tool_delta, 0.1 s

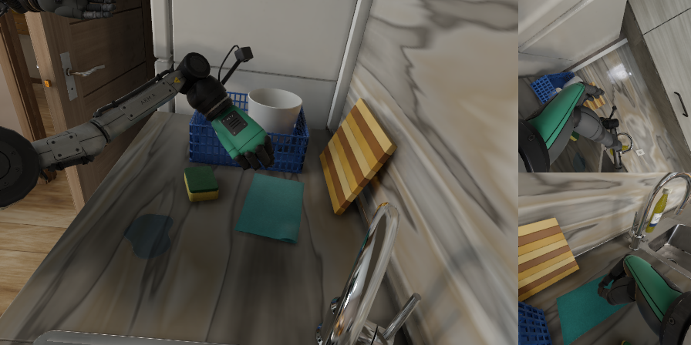R 57 336 563, 48 82 33, 54 2 -84, 0, tips 15 39 124, 17 50 125, 6 44 69, -10 41 61, -22 40 55. L -369 94 788, 63 -17 -75, -77 -8 -63, 96, tips 15 12 123, 21 -106 124, 4 -106 125, -13 -107 122, -28 -104 102. Camera 462, 6 55 84, 99 -11 0

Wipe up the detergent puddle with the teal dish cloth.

R499500502t500502499i500499500m500500500r500500500l501500501 L500500500
